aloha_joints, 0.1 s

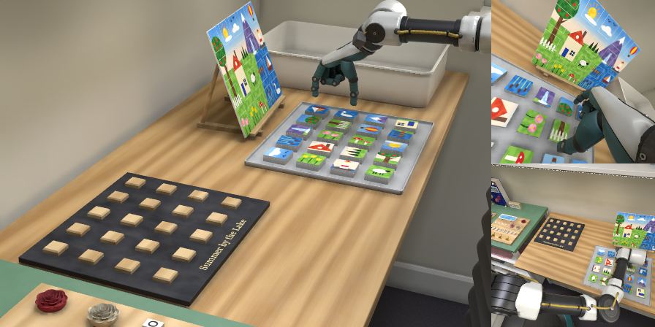R joints 6 58 73 52 -49 9, 430 -653 92, 0 0 -100, 93 -37 0, 57, tips 15 -2 124, 16 95 125, 6 43 74, -10 40 66, -21 39 60. Torso joints 399. Base. Camera 349 1041 686, 15 -90 -42, -98 -18 3
[0.097, 1.021, 1.272, 0.916, -0.859, 0.163, 0.59, 0.015, -0.002, 0.124, 0.016, 0.095, 0.125, 0.006, 0.043, 0.074, -0.010, 0.040, 0.066, -0.021, 0.039, 0.060, 0.399, 0.000, 0.000, 0.000]

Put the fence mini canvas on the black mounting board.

[0.130, 0.998, 1.165, 1.045, -0.823, -0.089, 0.42, 0.015, 0.010, 0.124, 0.016, 0.083, 0.125, 0.006, 0.043, 0.074, -0.010, 0.040, 0.066, -0.021, 0.039, 0.060, 0.399, 0.000, 0.000, 0.000]
